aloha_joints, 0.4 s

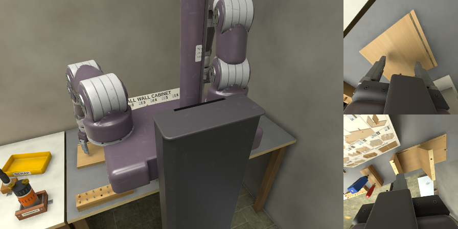R joints 15 12 52 92 0 24 -3, 382 -274 1122, -1 0 -100, -20 -98 0, 0. L joints 13 92 22 32 0 34 31, 519 295 853, 0 0 -100, 69 -72 0, 80. Torso joints 962. Base. Camera -444 196 1659, 77 -29 -57, -37 -93 -2
[0.227, 1.606, 0.384, 0.560, -0.005, 0.590, 0.539, 0.85, 0.261, 0.206, 0.906, 1.613, -0.006, 0.420, -0.053, 0.00, 0.962, 0.000, 0.000, 0.000]

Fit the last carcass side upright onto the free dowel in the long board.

[0.229, 1.776, 0.278, 0.455, -0.005, 0.627, 0.537, 0.85, 0.260, 0.207, 0.906, 1.612, -0.006, 0.420, -0.051, 0.00, 0.962, 0.000, 0.000, 0.000]
